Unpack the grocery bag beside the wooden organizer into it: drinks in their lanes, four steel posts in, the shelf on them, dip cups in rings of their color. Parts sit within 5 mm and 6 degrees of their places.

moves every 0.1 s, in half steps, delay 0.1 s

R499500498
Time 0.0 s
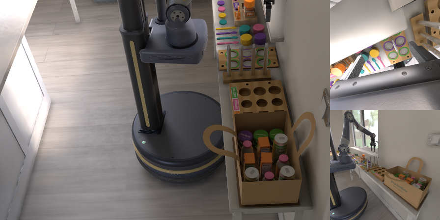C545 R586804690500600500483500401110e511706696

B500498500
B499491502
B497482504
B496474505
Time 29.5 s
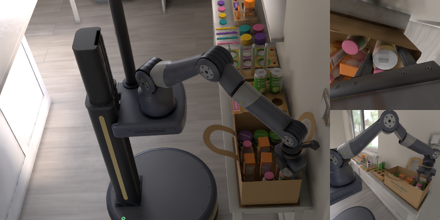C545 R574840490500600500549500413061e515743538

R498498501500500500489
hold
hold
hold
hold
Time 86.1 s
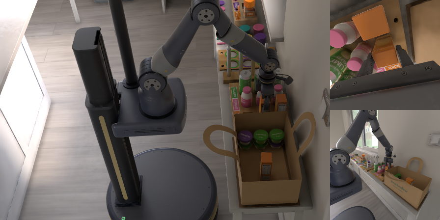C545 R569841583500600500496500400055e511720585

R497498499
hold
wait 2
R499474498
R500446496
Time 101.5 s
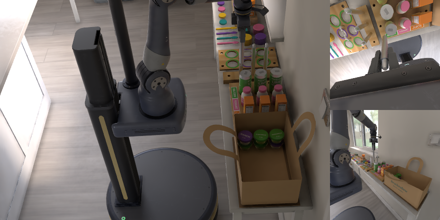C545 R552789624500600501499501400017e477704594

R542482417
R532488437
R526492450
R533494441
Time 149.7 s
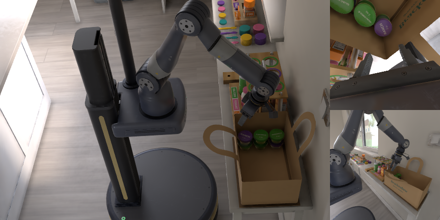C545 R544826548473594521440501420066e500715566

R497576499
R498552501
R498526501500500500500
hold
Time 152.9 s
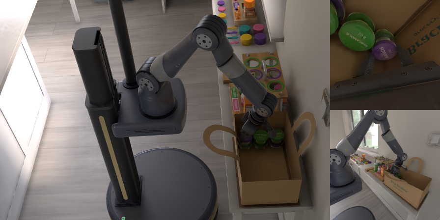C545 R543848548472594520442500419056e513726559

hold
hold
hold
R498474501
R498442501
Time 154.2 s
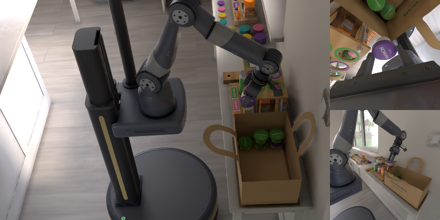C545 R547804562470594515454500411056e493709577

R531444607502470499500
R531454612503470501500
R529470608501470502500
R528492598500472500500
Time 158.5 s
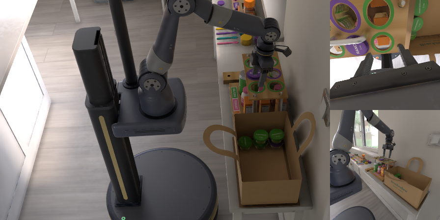C545 R559805578491600498523501403063e490708584

R502504441505474481500
R502510433507472480500
R501526416512464477500
R502546406514460473500
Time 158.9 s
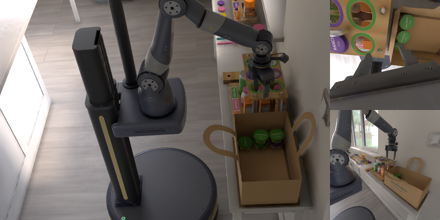C545 R560808562507600504545501411066e486707579

R499570417514464476500
R500592437510472482500
R501606462506482490500
R500608484501492495500
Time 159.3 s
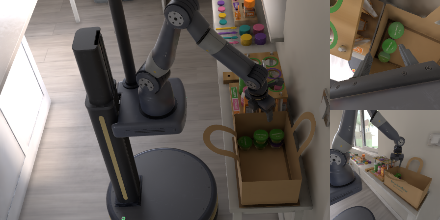C545 R561824548518597515562501421066e492710570

R498586497
R498556501500500500500
R498526501
hold
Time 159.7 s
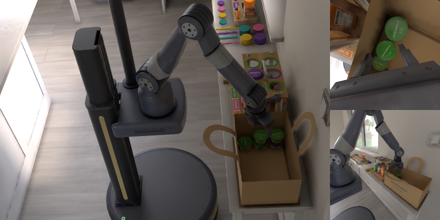C545 R561841547518597516563500423066e502717563

hold
hold
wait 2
R500518500
R500534500
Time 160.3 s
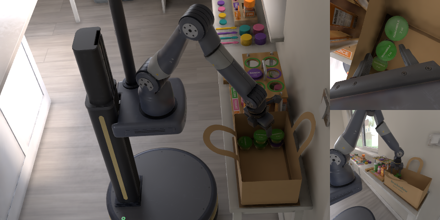C545 R561841547519597515563500423066e504718562

R498536501
R497526499
R497514499
hold
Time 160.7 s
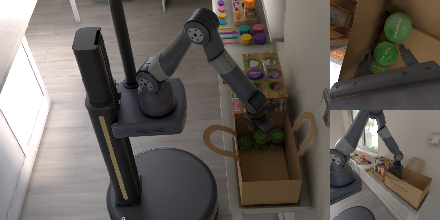C545 R560848547518597515563500423066e507721560

hold
R500500500500500500489
hold
R498498501
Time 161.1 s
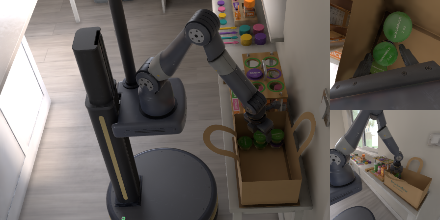C545 R561849547518597515563500423058e507722560

R498498501
hold
hold
R500476500
R500450500
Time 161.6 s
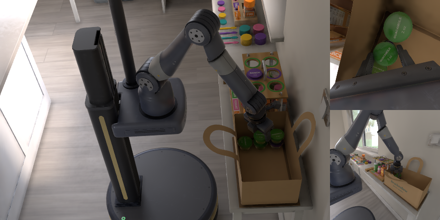C545 R561847547518597515563500423057e506721561

R497418499
R498398501
R501386509
R505386520
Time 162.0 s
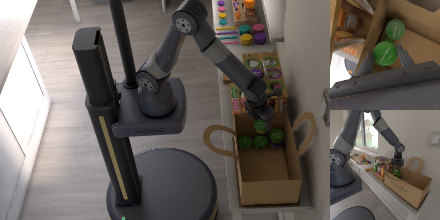C545 R561826548519597515563500423057e494712568

R510394541
R515404561
R519416579500500500497
R522430589500500500496
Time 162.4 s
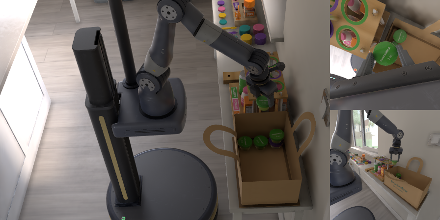C545 R563806558519597515563500423057e485707575

R526442599500500500508
R526450603
R525458606
R526466608
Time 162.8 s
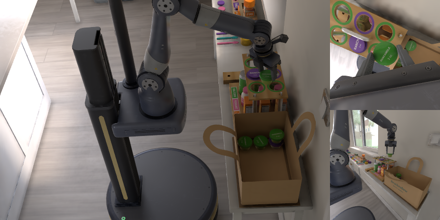C545 R569793583518597515563500422056e480705584

R528472611
R528482611
R529502608
R527524600
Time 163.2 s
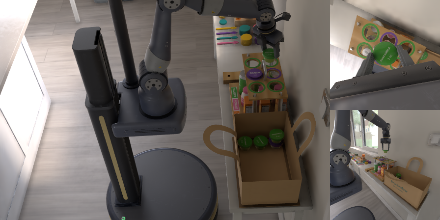C545 R575789605518597515563500422056e483705588

R521550578
R514570555
R505564525
R500548507
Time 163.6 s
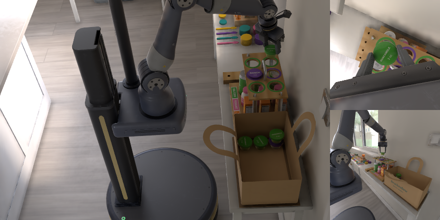C545 R579803621518597515563500423056e494709595

R498524501
hold
hold
R498498497
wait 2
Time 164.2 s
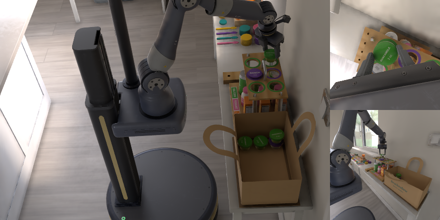C545 R579806622518597515563500423056e495710596

R499502498
R500506500
R500510500
R499514498
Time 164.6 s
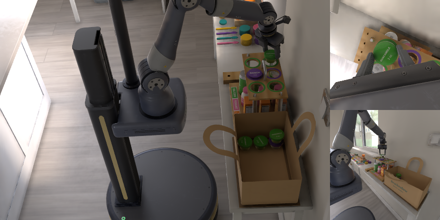C545 R579808622518597515563500423056e496710596

R499516498
R499518498
R497518499
R499518498
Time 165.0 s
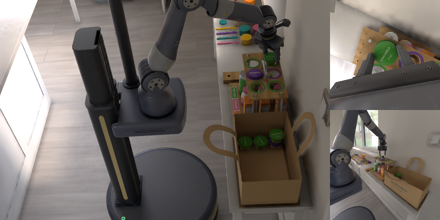C545 R579812622518597515563500422056e497711596

R499518498
R499518498
R499510498
hold
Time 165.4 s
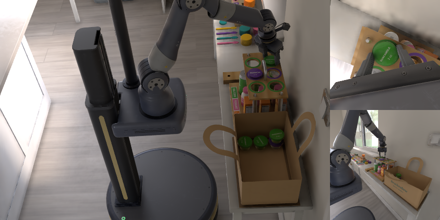C545 R579815622519597515563500423056e499712596

hold
R497502499500500500510
R497502499500500500507
hold
hold
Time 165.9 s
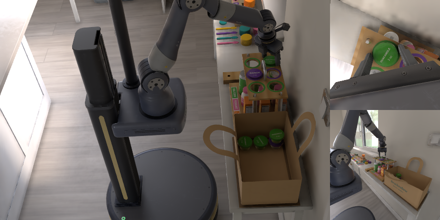C545 R579815622519597515563500423063e499712596

hold
hold
R500476496
R497452488
R496432465501502497500
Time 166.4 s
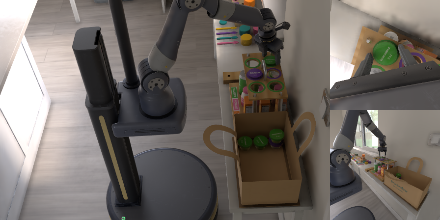C545 R579812621518597515563500423063e498712596

R497426439502504496500
R496440414503506498500
R493462395503506498500
R492482384502508496500
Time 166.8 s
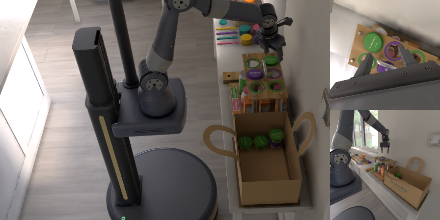C545 R579798603521596517560501420063e489707589

R493496381502508496503
R494508380502508496500
R494516383501508497500
R493526386501508497500
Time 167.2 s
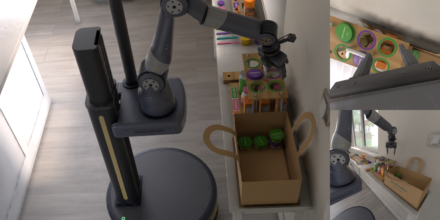C545 R577799577525595517555501417066e487707581

R494536387501508495500
R495552394501508495500
R495566410501506497500
R496586430501504497500
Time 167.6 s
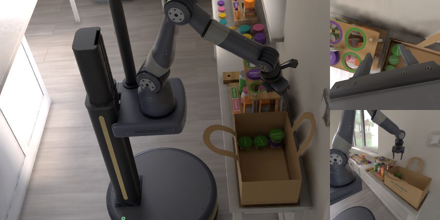C545 R577808556529594518551501414066e491709574

R497602451501504497500
R496610474
R498602492
R497580499
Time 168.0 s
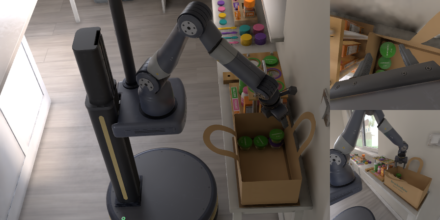C545 R576833547530594517549501413066e504719563

R500552500
R500524500
R498506501
hold
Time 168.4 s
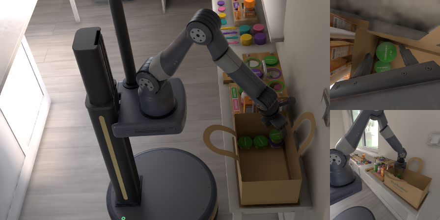C545 R576841547530594517549500413066e508722561

hold
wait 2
R498518501
R498536501
R499538498
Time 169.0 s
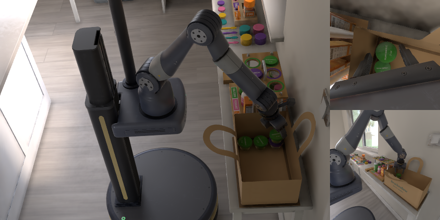C545 R576845547530594517549500413066e510724560

R499526498
R498514501
hold
hold
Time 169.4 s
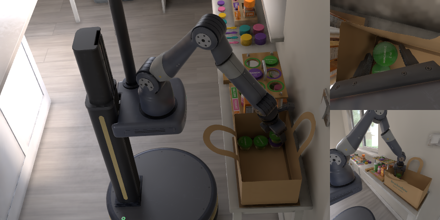C545 R576848547530594517549500413066e512726559

R497498499500500500490
hold
hold
R500500500500500500497
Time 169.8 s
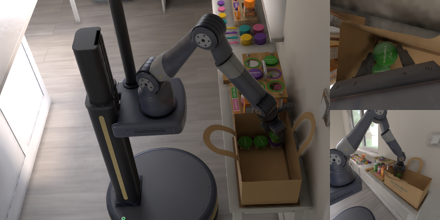C545 R576848547530594517549500413057e512726559

hold
hold
R498498501500500500496
R498498501500500500509
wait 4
R499476498
R499448498
